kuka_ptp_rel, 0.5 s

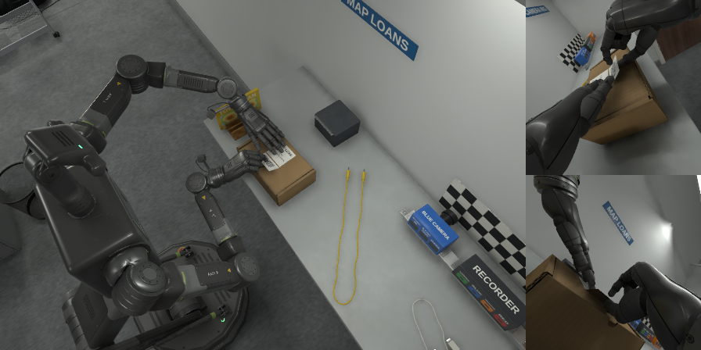R joints 43 8 -76 105 -55 -98 66, 501 -4 97, 78 -31 -54, 56 -3 83, 0, tips 16 36 123, 17 58 124, 6 45 63, -10 43 56, -22 41 51. L joints 94 38 -106 78 135 -43 -64, 550 103 45, 4 -17 -98, -18 97 -17, 30, tips 56 -104 74, 27 -143 98, 5 -155 100, -18 -145 98, -39 -121 88. Torso joints 252. Base. Camera 232 -599 1185, 19 45 -87, 82 -56 -10

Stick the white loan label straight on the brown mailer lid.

R: PTP_REL {A1 0.19, A2 -0.03, A3 0.23, A4 0.00, A5 0.21, A6 0.12, A7 -0.18}
R: GRIP(20.0)
R: SET_thumb({thumb_x -1.6, thumb_y -11.3, thumb_z 1.4})
R: SET_index({index_x -1.0, index_y 6.3, index_z 1.8})
R: SET_middle({middle_x 0.0, middle_y -1.8, middle_z 8.6})
R: SET_ring({ring_x 0.1, ring_y -1.5, ring_z 7.3})
R: SET_little({little_x 0.3, little_y -1.6, little_z 7.6})
L: GRIP(14.7)
L: SET_index({index_x 0.0, index_y 1.1, index_z 1.2})
L: SET_ring({ring_x 1.2, ring_y 0.2, ring_z -0.3})
